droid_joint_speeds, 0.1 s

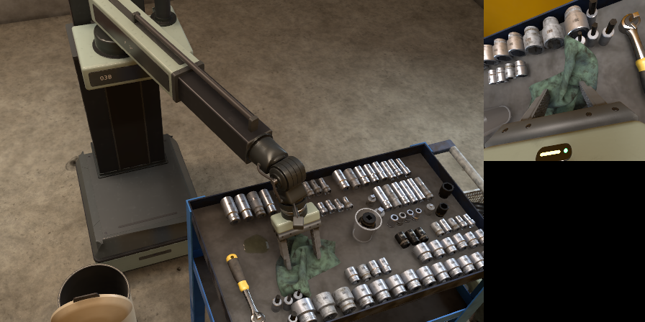R joints -19 268 0 -67 -160, 889 290 916, 37 12 -92, 1 -99 -13, 70. Torso joints 652. Camera 1470 -147 2063, -61 26 -75, 34 94 5

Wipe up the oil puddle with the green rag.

[0.00, 0.002, 0.00, -0.01, 0.00, 0.45, 0.000]
